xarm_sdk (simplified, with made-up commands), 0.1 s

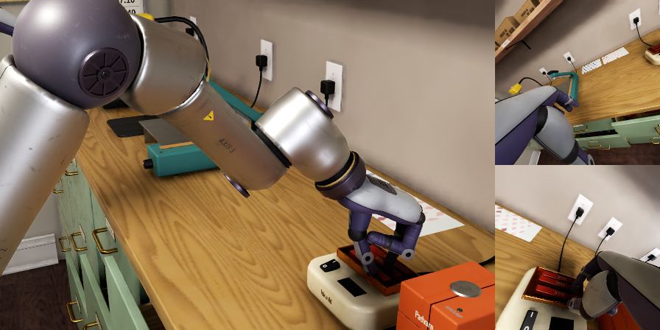R 442 -621 77, 8 -3 -100, 42 -91 5, 0, tips 16 35 137, 23 63 139, 6 32 79, -11 28 71. L 467 -35 275, -1 -1 -100, -91 41 1, 106, tips 17 12 136, 28 -115 137, 6 -116 138, -18 -116 134. Camera -282 -661 492, 89 29 -36, 30 -95 -1
right.set_servo_cartesian([441.9, -620.7, 76.5, 176.9, -3.3, 25.0])
right.set_gripper_position(0)
right.move_thumb(16.0, 34.7, 137.4)
right.move_index(23.4, 62.9, 138.6)
right.move_middle(5.5, 32.5, 79.1)
right.move_ring(-11.0, 28.1, 70.7)
left.set_servo_cartesian([467.1, -35.0, 275.5, 179.7, -0.9, -114.4])
left.set_gripper_position(850)
left.move_thumb(16.5, 12.1, 135.8)
left.move_index(28.4, -114.9, 137.3)
left.move_middle(5.5, -115.6, 137.8)
left.move_ring(-17.6, -116.1, 133.8)

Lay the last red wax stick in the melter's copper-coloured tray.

right.set_gripper_position(73)
right.move_thumb(16.5, 25.7, 136.9)
right.move_index(24.5, 74.5, 138.1)
right.move_middle(5.5, 33.5, 88.6)
right.move_ring(-11.0, 28.6, 79.2)
left.set_servo_cartesian([467.1, -34.9, 275.5, 179.7, -0.9, -114.4])
